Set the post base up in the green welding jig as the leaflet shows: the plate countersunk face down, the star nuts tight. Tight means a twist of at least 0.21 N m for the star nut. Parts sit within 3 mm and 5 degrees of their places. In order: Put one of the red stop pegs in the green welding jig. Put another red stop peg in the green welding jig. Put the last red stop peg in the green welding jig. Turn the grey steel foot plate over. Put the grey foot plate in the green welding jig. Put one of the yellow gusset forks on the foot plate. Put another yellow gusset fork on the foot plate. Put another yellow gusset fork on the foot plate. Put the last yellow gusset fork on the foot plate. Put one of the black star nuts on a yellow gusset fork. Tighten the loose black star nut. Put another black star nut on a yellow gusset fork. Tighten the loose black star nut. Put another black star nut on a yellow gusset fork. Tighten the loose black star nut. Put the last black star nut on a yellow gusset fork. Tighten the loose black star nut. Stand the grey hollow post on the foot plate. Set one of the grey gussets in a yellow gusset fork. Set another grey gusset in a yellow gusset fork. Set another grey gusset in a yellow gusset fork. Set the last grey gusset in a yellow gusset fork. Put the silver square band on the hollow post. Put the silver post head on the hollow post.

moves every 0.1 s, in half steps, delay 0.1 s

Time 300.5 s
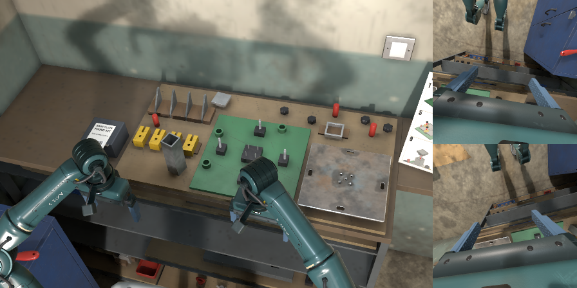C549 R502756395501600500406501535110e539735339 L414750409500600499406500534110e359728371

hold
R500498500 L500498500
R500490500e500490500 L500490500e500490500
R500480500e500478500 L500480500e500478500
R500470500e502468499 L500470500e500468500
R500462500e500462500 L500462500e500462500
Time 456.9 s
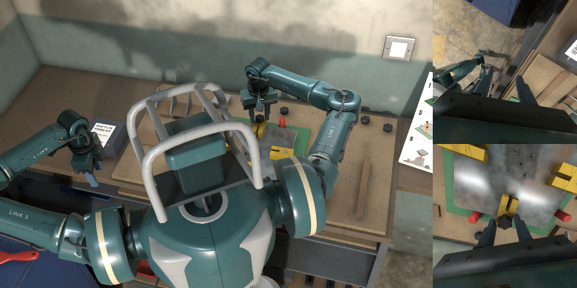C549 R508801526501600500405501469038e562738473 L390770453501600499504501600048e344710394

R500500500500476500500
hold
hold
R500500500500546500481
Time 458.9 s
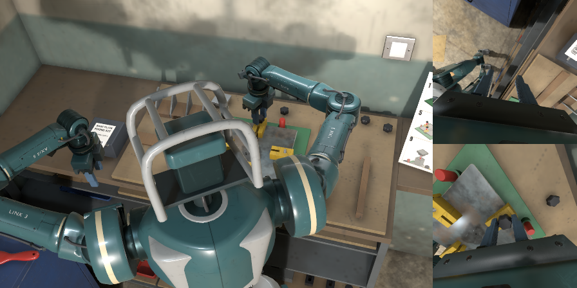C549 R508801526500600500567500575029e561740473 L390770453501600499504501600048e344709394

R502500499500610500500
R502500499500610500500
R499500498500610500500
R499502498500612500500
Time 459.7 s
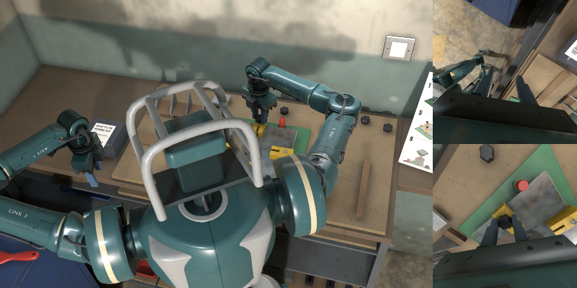C549 R508801526500600500561500421029e561741473 L390770453501600499504501600048e344709395

R500500500500610500500
R500500500500612500500
R500500500500604500500
R500500500500566500500
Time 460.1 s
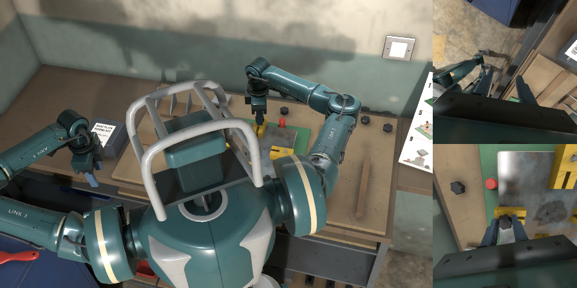C549 R508801526501600500493500400029e561742473 L390770453501600499504501600048e344709395

hold
hold
hold
R500500500500454500514
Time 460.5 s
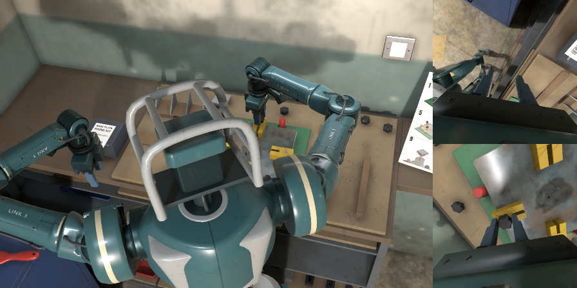C549 R508801526501600500455500411029e561742473 L390770453501600499504501600048e344709395

R500500500500408500509
R500500500500390500500
R500500500500390500500
R500500500500388500500
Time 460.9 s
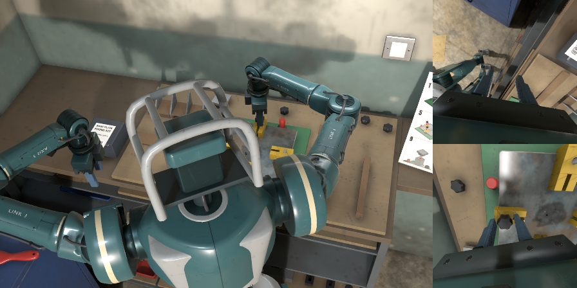C549 R508801526500600500497500400038e561742473 L390770453501600499504501600048e344709395

R500500500500388500500e501490502
R500500500500390500500
R500500500500390500500
R500500500500388500500
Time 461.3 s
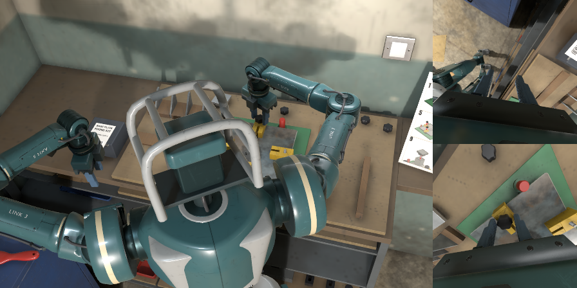C549 R508801526501600500578500437038e561740473 L390770453501600499504501600048e344709394

R500500500501388502500
R500500500500390500500
R500500500500390500500
R500500500500390500500
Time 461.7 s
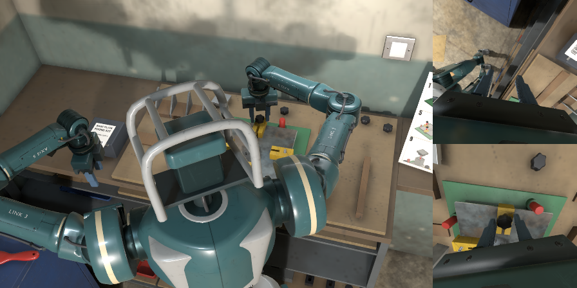C549 R508801526500600500600500505038e562740473 L390770453501600499504501600048e344709394

R500500500500388500500
R500500500500388500500
R500500500500388500500
R500500500500390500500e500492500
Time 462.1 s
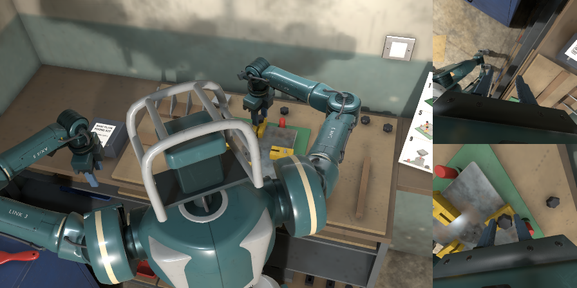C549 R508801526500600500564500577038e561740473 L390770453501600499504501600048e344709394

R500500500500390500500
R500500500500390500500
R500502500500388500500
R500500500500388500500
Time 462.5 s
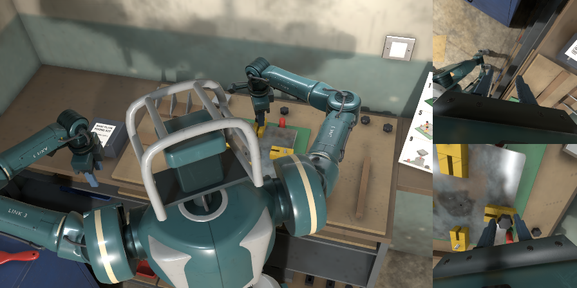C549 R508801526501600500477500597038e561739473 L390770453501600499504501600048e344709395

R500498500500390500500
R500500500500390500500
R500500500500388500500
R500500500499388498500
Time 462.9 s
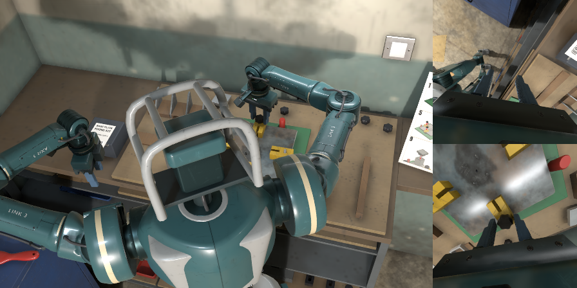C549 R508801526501600500413500549038e561739473 L390770453501600499504501600048e344709395

R500500500500388500500
R500500500500388500500
R500500500500396500500
R500500500500436500500
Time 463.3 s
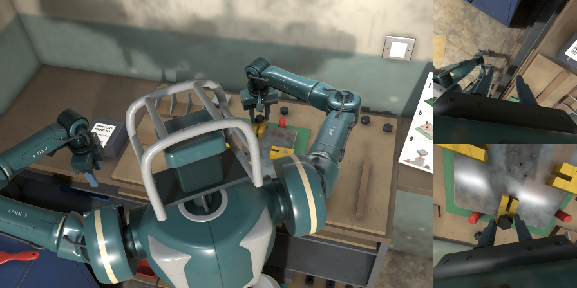C549 R508801526501600500405501469038e561739473 L390770453501600499504501600048e344709395

R500500500500476500500
hold
hold
R500500500500548500481e500496500
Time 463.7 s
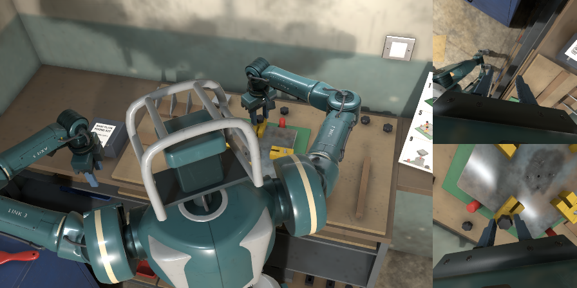C549 R508801526501600500418501442038e561738473 L390770453501600499504501600048e344709395

R498500501500592500500
R498500501500610500500
R500502500500612500500
R500500500500612500500
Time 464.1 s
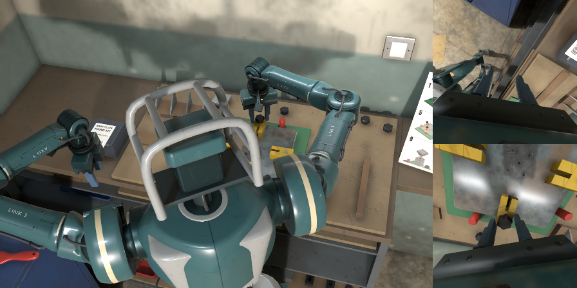C549 R508801526501600500400501493038e561738473 L390770453501600499504501600048e344708395

R502500499500610500500
R500500500500610500500e500498500
R500500500500612500500
R500500500500612500500
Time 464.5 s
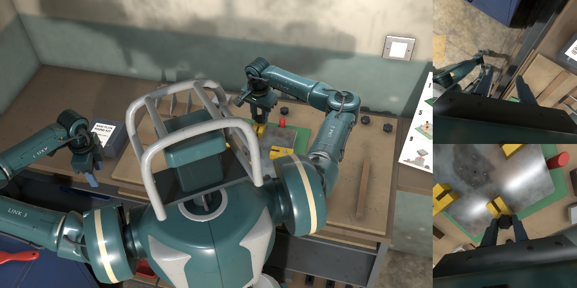C549 R508801526501600500420501561030e561739473 L390770453501600499504501600048e344708395

R500500500500610500500
R500500500500610500500
R500500500500612500500
R500500500500612500500
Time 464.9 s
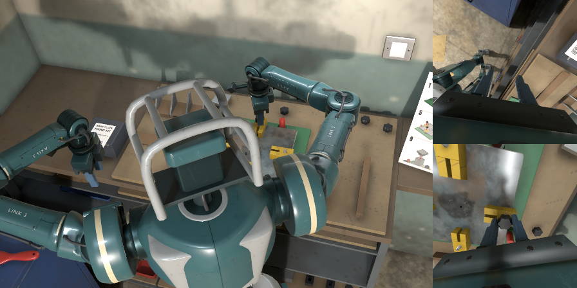C549 R508801526501600500501500600029e561739473 L390770453501600499504501600048e344708395

R500500500500612500500e501494502
R500500500500610500500
R500500500500612500500
R500500500500612500500
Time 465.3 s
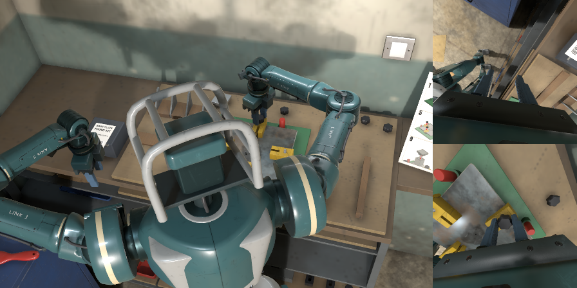C549 R508801526500600500574500567029e561739473 L390770453501600499504501600048e344710394

R500500500500612500500
R500500500500612500500
R500500500500610500500
R500500500500610500500
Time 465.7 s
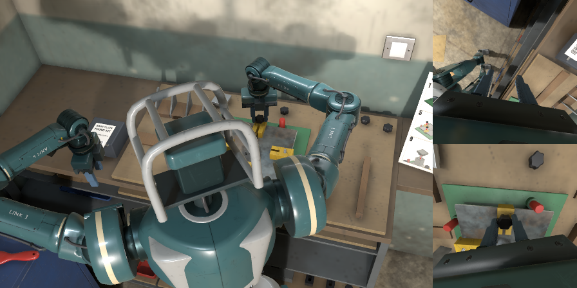C549 R508801526500600500600500500029e561740473 L390770453501600499504501600048e344709394

R500500500500612500500
R500500500500612500500
R500500500500610500500
R500500500500610500500
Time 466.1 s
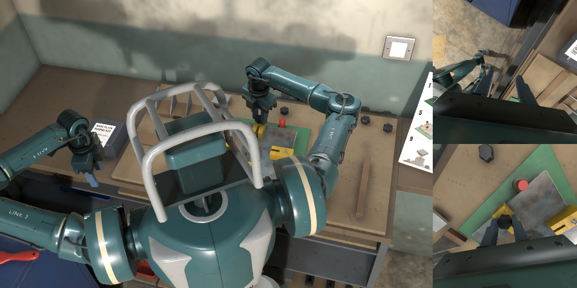C549 R508801526500600500560500420029e562741473 L390770453501600499504501600048e344709394

R500500500500612500500
R500500500500612500500
R500500500500604500500
R500500500500564500500
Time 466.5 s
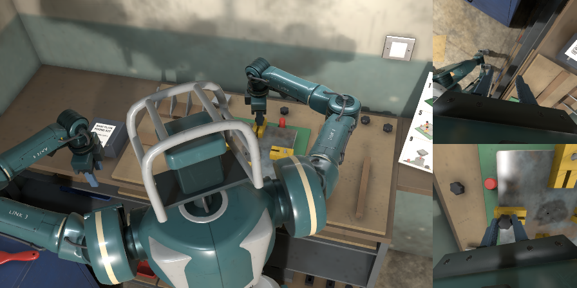C549 R508801526500600500482500402029e561742473 L390770453501600499504501600048e344709394

R500500500500524500500
hold
hold
R500500500500454500515e502492499
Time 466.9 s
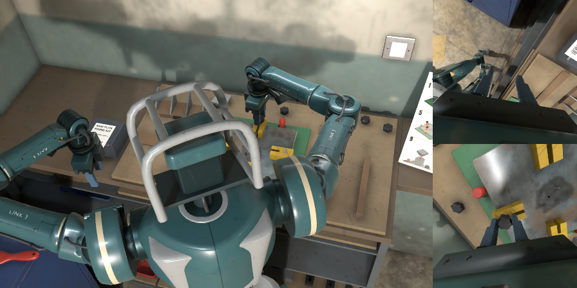C549 R508801526501600500454500411029e561743473 L390770453501600499504501600048e344709394

R500500500500408500509
R500500500500390500500
R500500500500388500500
R500500500500388500500
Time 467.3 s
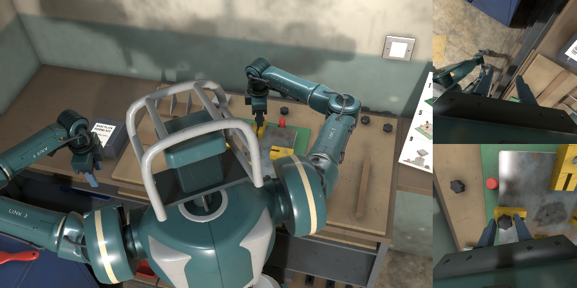C549 R508801526500600500496500400038e561741473 L390770453500600499504501600048e344709395

R500500500500388500500
R500500500502388499500
R500500500502390499500
R500500500500390500500
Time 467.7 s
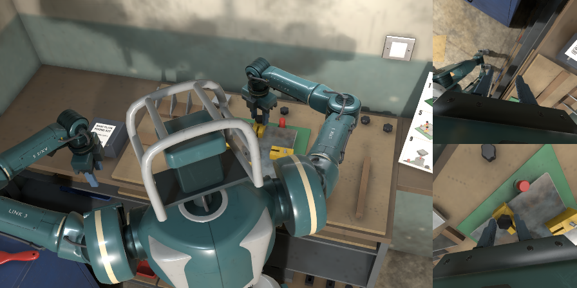C549 R508801526500600500578500438038e561741473 L390770453501600499504501600048e344709395

R500500500500388500500
R500500500500388500500
R502500499500388500500e501490502
R502500499500390500500
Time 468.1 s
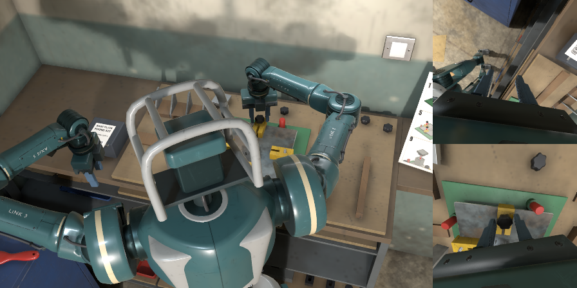C549 R508801526500600500599500515038e562741473 L390770453501600499504501600048e344709395

R500500500500390500500
R500500500500388500500
R500500500500388500500
R500500500500388500500
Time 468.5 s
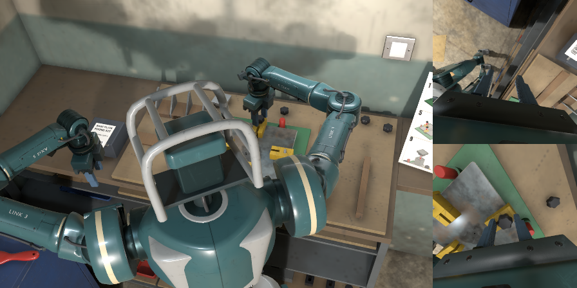C549 R508801526500600500556500583038e562739473 L390770453501600499504501600048e344709394

R500500500500390500500
R500500500500390500500
R501500502500388500500
R501500502500388500500
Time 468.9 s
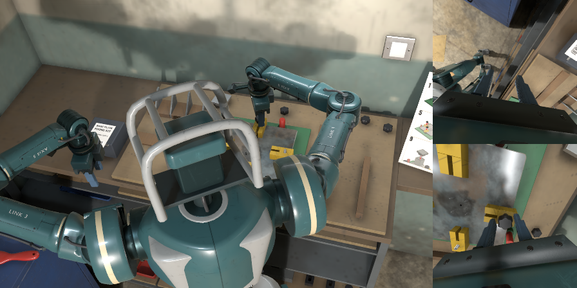C549 R508801526500600500487500599038e562739473 L390770453501600499504501600048e344709394

R500500500500388500500
R499500498502390499500e500492500
R500500500502388499500
R500500500499388498500
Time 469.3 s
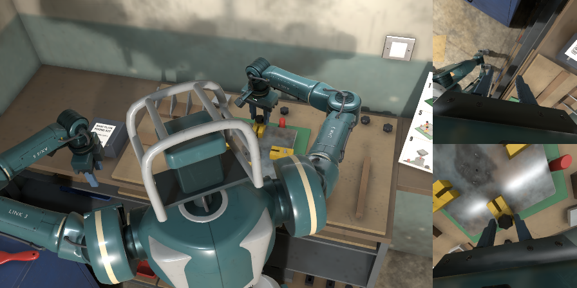C549 R508801526500600500418500557038e562739473 L390770453501600499504501600048e344709395

R500502500499390498500
R498500501500390500500
R500500500500396500500
R500500500500434500500
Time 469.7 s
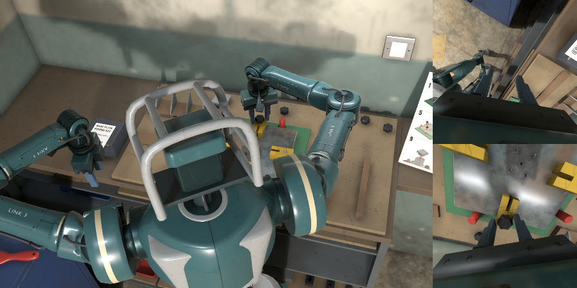C549 R508801526501600500405501469038e561738473 L390770453501600499504501600048e344708395

R500500500500476500500
hold
hold
R500500500500546500481
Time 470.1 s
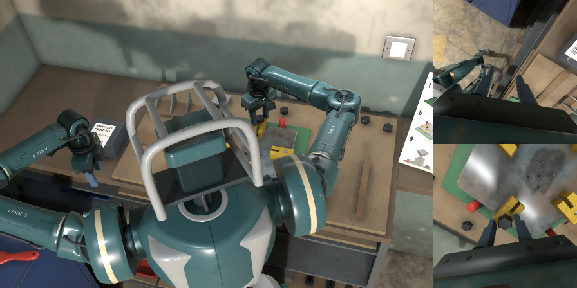C549 R508801526501600500419501442038e561738473 L390770453501600499504501600048e344708395

R500500500500592500500
R500500500500610500500
R501500502500612500500e502498499
R501500502500612500500
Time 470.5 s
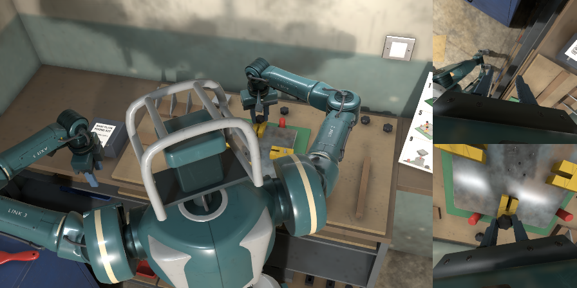C549 R508801526501600500402501481030e561739473 L390770453501600499504501600048e344708395

R501500502500612500500
R502500499500612500500
R502500499500612500500
R502500499500612500500
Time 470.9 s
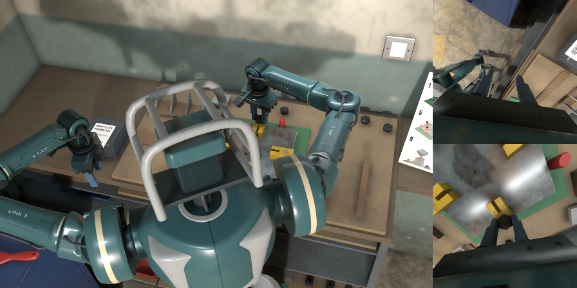C549 R508801526501600500427501568029e561739473 L390770453501600499504501600048e344709395

R502500499500610500500
R502500499500612500500e501494502
R502500499500612500500
R502500499500612500500
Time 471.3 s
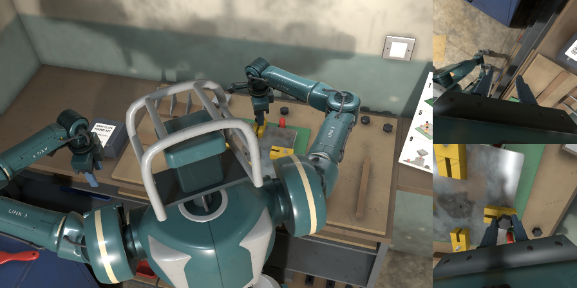C549 R508801526501600500500500600029e561739473 L390770453501600499504501600048e344709394

R502500499500612500500
R502500499500612500500
R502500499500612500500
R502500499500612500500
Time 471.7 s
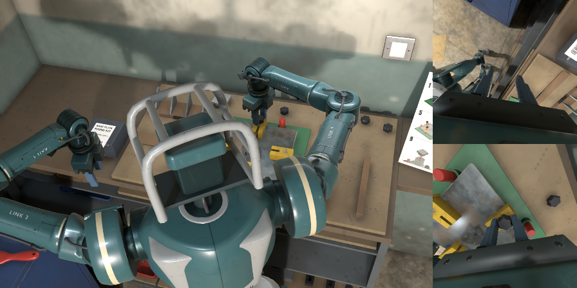C549 R508801526500600500574500567029e561739473 L390770453501600499504501600048e344710394

R500500497500610500500
R500500497502610499500
R500500497500612500500
R500500497500612500500
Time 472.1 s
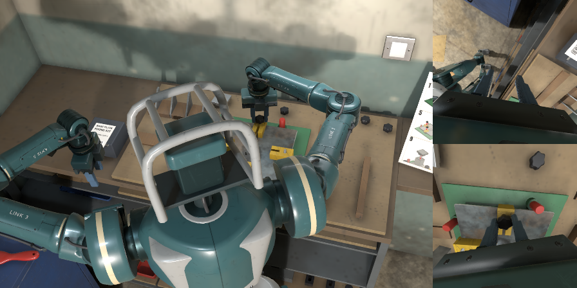C549 R508801526500600500600500491029e562740473 L390770453501600499504501600048e344710394

R500500497500610500500
R499500498500612500500
R499500498500612500500
R500500500500612500500
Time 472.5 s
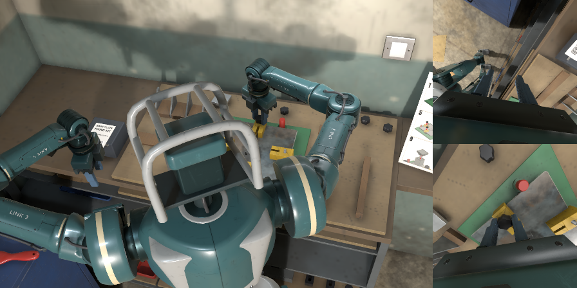C549 R508801526501600501561500421029e562741473 L390770453501600499504501600048e344710394

R500500500500608500500
R500500500500496500500
hold
hold
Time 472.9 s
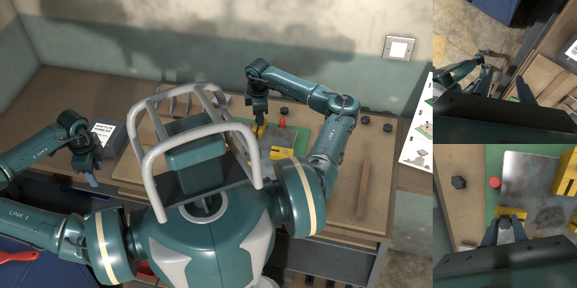C549 R508801526501600500516500401028e561742473 L390770453501600499504501600048e344710394

hold
hold
R500500500500502500500
R500500500500506500500
hold
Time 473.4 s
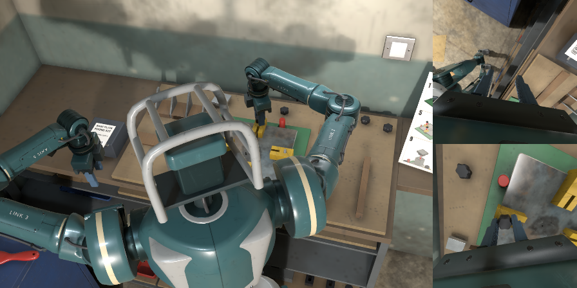C549 R508801526501600500526500403028e561742473 L390770453501600499504501600048e344710394

R500500500500504500500
hold
hold
R500500500500542500500
R500500500500580500500
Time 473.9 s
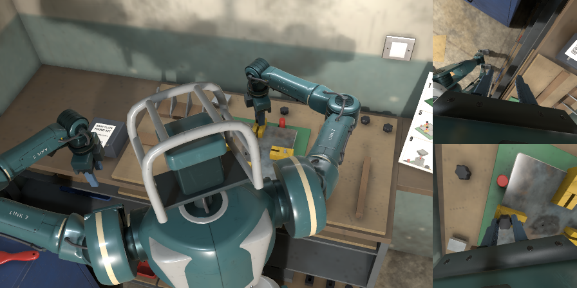C549 R508801526501600500524500403028e561742473 L390770453501600499504501600048e344710394

R500500500500596500500
R500500500500592500500
R500500500500560500500
R500500500500472500500
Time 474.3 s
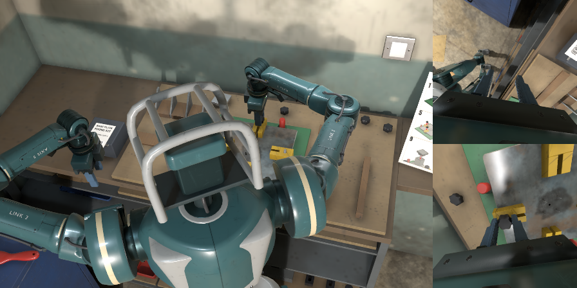C549 R508801526501600500464500407029e561743473 L390770453501600499504501600048e344710394

hold
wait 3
R500500500500502500500
R500500500500506500500
hold
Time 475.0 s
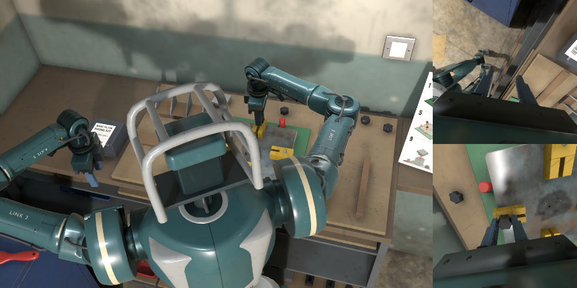C549 R508801526501600500475500403028e561743473 L390770453501600499504501600048e344710394

R500500500500506500500
hold
hold
R500500500500504500516
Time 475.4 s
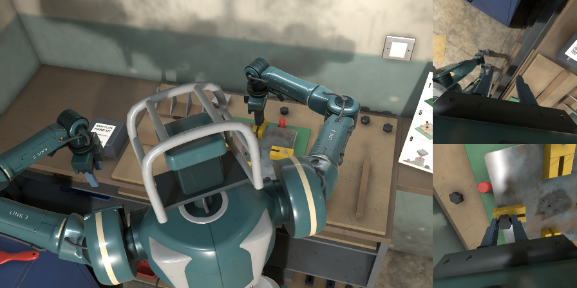C549 R508801526501600500474500403028e561743473 L390770453501600499504501600048e344710394

hold
hold
hold
hold
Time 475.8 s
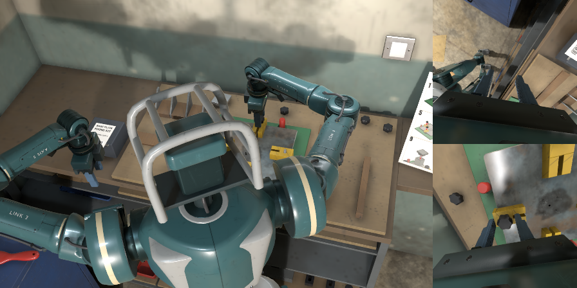C549 R508801526501600500472500404044e561743473 L390770453501600499504501600048e344710394

hold
R500490500
R500472500
R510458510501504502500
R527454529502510503500
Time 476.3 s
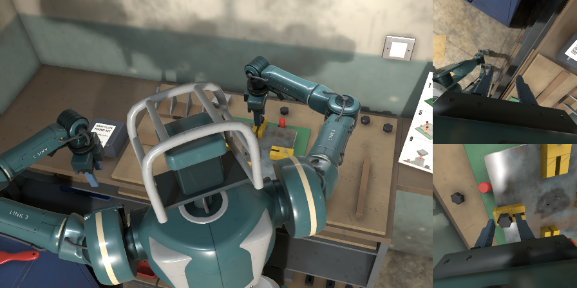C549 R508799526501600500472500404044e561742473 L390770453501600499504501600048e344710394

R546468551502516506500
R560494565503520508500
R566516570504522509500
R567524572504524509500
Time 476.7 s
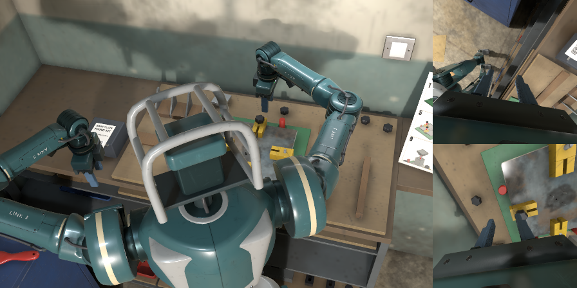C549 R515792534498600501464501407044e562739473 L390770453501600499504501600048e344710394

R558536564503520508500
R542558549502514506500
R526566531502510503500
R511558514
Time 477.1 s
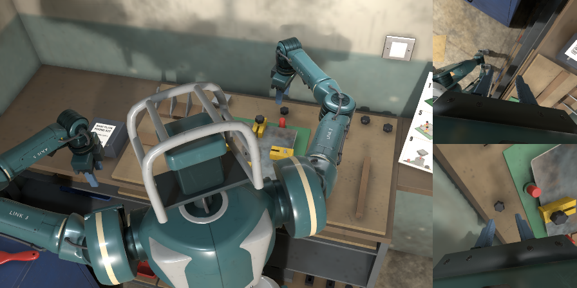C549 R528799548492600504450499413044e557742475 L390770453501600499504501600048e344710394

R502538503
hold
R499504498
hold
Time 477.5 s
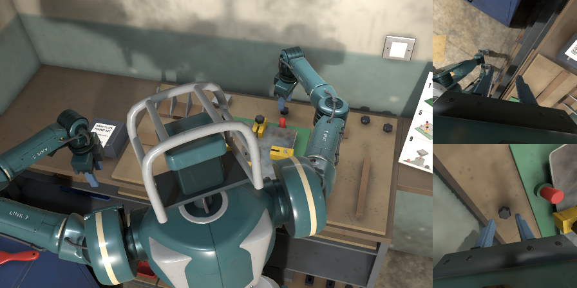C549 R531809550491599505447499415044e555746475 L390770453501600499504501600048e344710394

hold
R500512500
R502524499
R500530500
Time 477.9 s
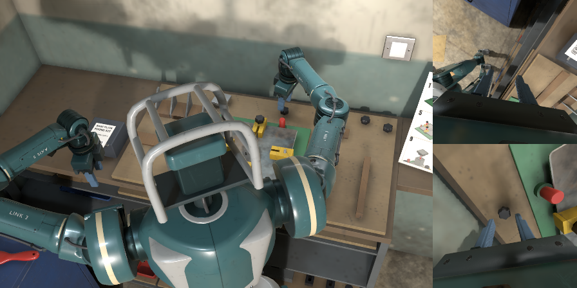C549 R530809550491599505447500415044e555746475 L390770453501600499504501600048e344710394

R500530500
R500528500
R502522499
R500512500
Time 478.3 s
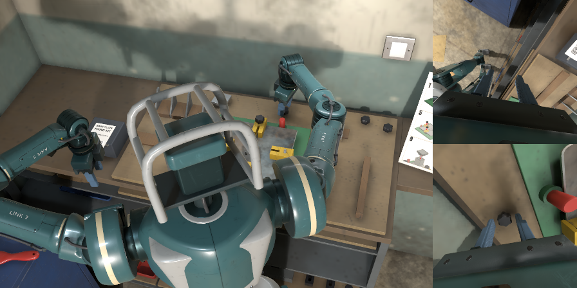C549 R531816550491599505447500415044e553749475 L390770453501600499504501600048e344710394

hold
hold
hold
R500498500500502500460
R500500500500502500460
